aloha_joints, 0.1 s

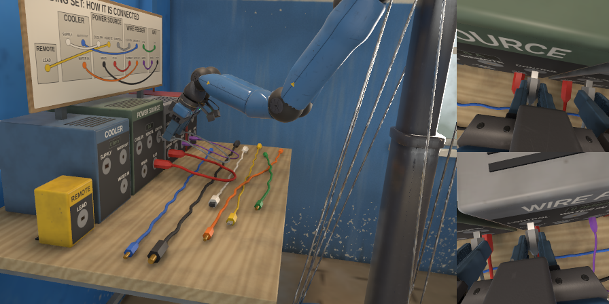R joints -8 17 93 -4 -80 8, 640 -150 148, 50 0 -86, 0 -100 1, 22. L joints -30 28 76 -15 -78 29, 642 -46 148, 50 0 -87, -1 -100 0, 22. Torso joints 789. Base. Camera 236 1119 427, 16 -95 -26, -98 -18 5
[-0.525, 0.490, 1.330, -0.255, -1.364, 0.504, 0.24, -0.146, 0.296, 1.628, -0.077, -1.403, 0.134, 0.24, 0.789, 0.000, 0.000, 0.000]

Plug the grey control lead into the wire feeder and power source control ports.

[-0.519, 0.505, 1.301, -0.252, -1.349, 0.502, 0.00, -0.144, 0.312, 1.601, -0.076, -1.394, 0.133, 0.00, 0.789, 0.000, 0.000, 0.000]
